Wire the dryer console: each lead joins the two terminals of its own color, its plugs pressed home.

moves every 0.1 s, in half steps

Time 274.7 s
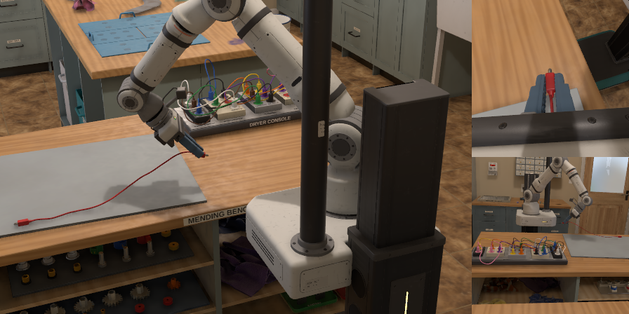C527 R473713674563577506510500400011e497604642

R560426565499522531500
R569450576500520528500
R579472586499518523500
R586486594502516520500
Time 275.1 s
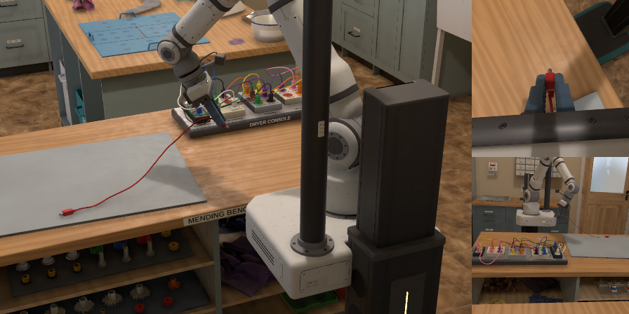C527 R488701691545589497494499400011e518592646

R590494598504514519500
R592498597504514519500
R593498599504514519500
R591498600504514519500
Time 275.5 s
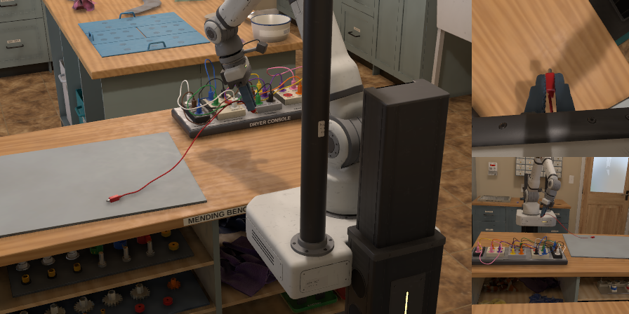C527 R508700712531595494482500402011e531590653

R591498600505514520500
R593500599506514519500
R593500599506514519500
R591500600505514518500
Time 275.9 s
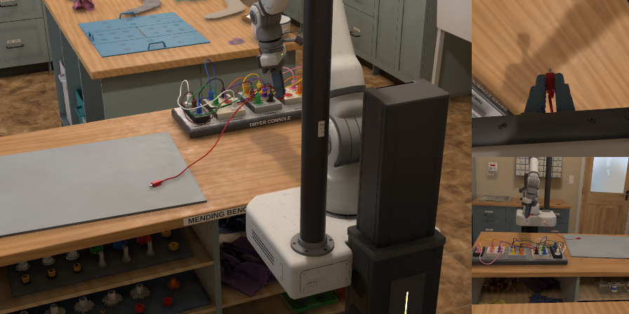C527 R528700734515599495472499404011e542592662

R591500600507514517500
R589500596508514518500
R584498595508514518500
R560500590508516518500
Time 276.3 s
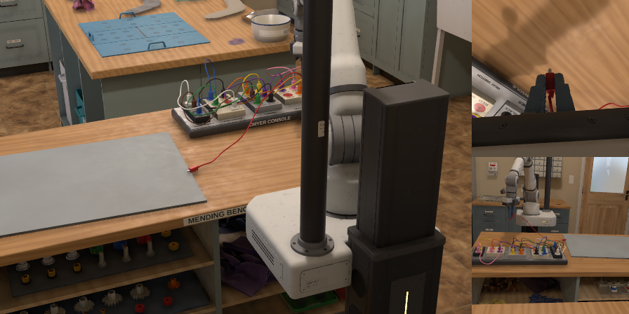C527 R548699755501600499462499408011e553598673

R524504578511516519500
R478506563512516521500
R434506547513518523500
R404508538515520522500
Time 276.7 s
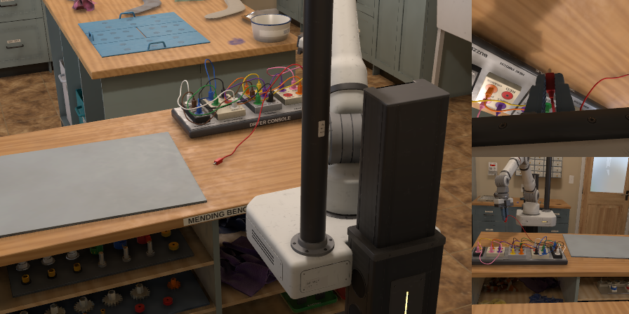C527 R545700769486599508450499413011e555604680

R389508536515520522500
R384510531516518523500
R383510532517518522500
R384510531519520521500
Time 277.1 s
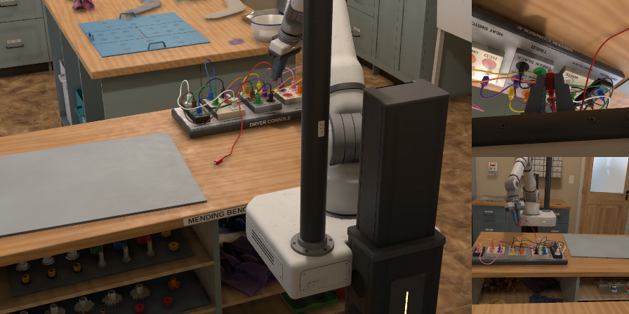C527 R521702777472594522438500421011e548606682

R383510530518520520500
R391510527517518518500
R402510526516516516500
R423508518512512514500
